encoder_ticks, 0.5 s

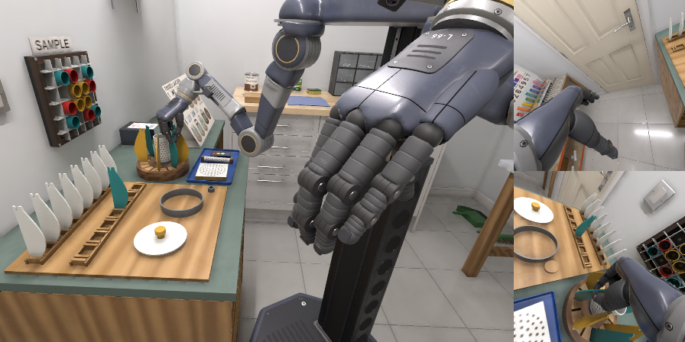R joints 60 25 0 96 39 -105 -61, 369 -478 143, 4 -2 -100, 96 28 3, 0, tips 15 37 123, 17 51 124, 6 45 62, -10 43 56, -22 41 51. L joints 86 79 -49 127 83 -99 33, 361 311 359, 0 0 -100, -100 0 0, 96, tips 15 12 123, 21 -106 124, 4 -106 125, -13 -107 122, -28 -104 102. Torso joints 652. Base. Camera 537 449 485, -43 -79 -44, -89 46 5
2736,2336,2050,3145,2490,848,1353,0,15,37,123,17,51,124,6,45,62,-10,43,56,-22,41,51,3029,2952,1487,3492,2995,924,2420,96,15,12,123,21,-106,124,4,-106,125,-13,-107,122,-28,-104,102,652,0,0,2048

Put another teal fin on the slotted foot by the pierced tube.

2736,2300,2050,3167,2486,874,1331,0,16,44,122,18,46,122,6,45,62,-10,43,56,-21,41,51,3029,2952,1487,3492,2995,924,2421,96,15,12,123,21,-106,124,4,-106,125,-13,-107,122,-28,-104,102,652,0,0,2048
